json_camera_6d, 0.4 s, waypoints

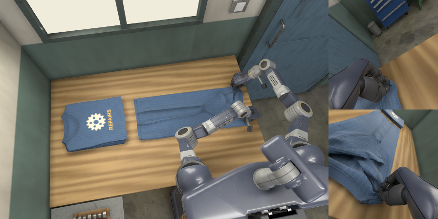R 440 -131 1464, -1 39 92, -100 7 -5, 0, tips 15 42 125, 21 54 126, 2 49 125, -13 47 122, -28 49 109. L 484 66 1383, -2 39 92, -96 24 -12, 0, tips 16 -33 123, 21 -45 124, 4 -46 125, -13 -47 122, -28 -49 109. Base. Camera 1314, 2 -39 -92
{"right": {"position": [0.440, -0.131, 1.464], "rotation": [0.087, 0.918, -0.387, -0.996, 0.075, -0.047], "gripper": 0.000, "thumb": [0.015, 0.042, 0.125], "index": [0.021, 0.054, 0.126], "middle": [0.002, 0.049, 0.125], "ring": [-0.013, 0.047, 0.122], "little": [-0.028, 0.049, 0.109]}, "left": {"position": [0.484, 0.066, 1.383], "rotation": [0.262, 0.891, -0.372, -0.965, 0.235, -0.116], "gripper": 0.000, "thumb": [0.016, -0.033, 0.123], "index": [0.021, -0.045, 0.124], "middle": [0.004, -0.046, 0.125], "ring": [-0.013, -0.047, 0.122], "little": [-0.028, -0.049, 0.109]}, "base": [0.000, 0.000, 0.000]}

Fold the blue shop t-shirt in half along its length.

{"right": {"position": [0.439, -0.140, 1.441], "rotation": [0.087, 0.918, -0.386, -0.996, 0.075, -0.046], "gripper": 0.000, "thumb": [0.021, 0.080, 0.103], "index": [0.019, 0.030, 0.115], "middle": [0.005, 0.037, 0.119], "ring": [-0.013, 0.047, 0.122], "little": [-0.028, 0.049, 0.109]}, "left": {"position": [0.482, 0.057, 1.360], "rotation": [0.263, 0.890, -0.372, -0.965, 0.237, -0.114], "gripper": 0.000, "thumb": [0.019, -0.067, 0.107], "index": [0.018, -0.028, 0.115], "middle": [0.005, -0.037, 0.120], "ring": [-0.012, -0.046, 0.122], "little": [-0.028, -0.050, 0.109]}, "base": [0.000, 0.000, 0.000]}
